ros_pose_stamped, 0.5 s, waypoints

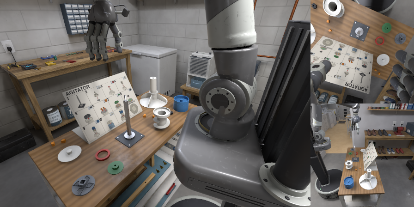R 521 -147 474, 0 1 -100, 0 100 1, 123, tips 0 -74 177, 30 72 178, 0 72 178, -30 72 178. Base. Camera 104 422 605, 31 -81 -49, -94 -35 -1
pose: {position: {x: 0.5206, y: -0.1467, z: 0.4745}, orientation: {x: 0.001, y: -1.000, z: -0.003, w: 0.001}}
gripper: {position: 0.1228}
thumb: {thumb_x: 0.0000, thumb_y: -0.0740, thumb_z: 0.1772}
index: {index_x: 0.0303, index_y: 0.0721, index_z: 0.1783}
middle: {middle_x: 0.0000, middle_y: 0.0721, middle_z: 0.1783}
ring: {ring_x: -0.0303, ring_y: 0.0721, ring_z: 0.1783}
base: {forward: 0.0000, left: 0.0000, turn_left: 0.000}

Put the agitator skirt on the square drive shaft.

pose: {position: {x: 0.4964, y: -0.3405, z: 0.4271}, orientation: {x: 0.000, y: -1.000, z: 0.000, w: 0.000}}
gripper: {position: 0.1243}
thumb: {thumb_x: 0.0000, thumb_y: -0.0752, thumb_z: 0.1754}
index: {index_x: 0.0303, index_y: 0.0731, index_z: 0.1779}
middle: {middle_x: 0.0000, middle_y: 0.0731, middle_z: 0.1779}
ring: {ring_x: -0.0303, ring_y: 0.0731, ring_z: 0.1779}
base: {forward: 0.0000, left: 0.0000, turn_left: -0.001}
